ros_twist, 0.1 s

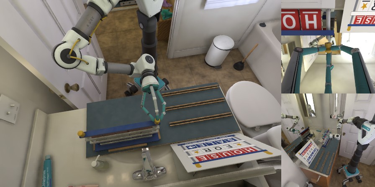R 511 -437 321, 84 -54 -9, 50 70 50, 15, tips 0 -14 197, 12 7 198, -12 8 198. Base. Camera 639 -606 945, -38 28 -88, 66 75 -5

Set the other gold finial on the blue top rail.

twist: {linear: {x: -0.018, y: 0.008, z: -0.017}, angular: {x: 0.12, y: -0.05, z: 0.00}}
gripper: {position: 0.036}
thumb: {thumb_x: 0.000, thumb_y: 0.000, thumb_z: 0.000}
index: {index_x: 0.000, index_y: 0.000, index_z: 0.000}
middle: {middle_x: 0.000, middle_y: 0.000, middle_z: 0.000}
cmd_vel: {linear: {x: 0.000, y: 0.000}, angular: {z: 0.00}}
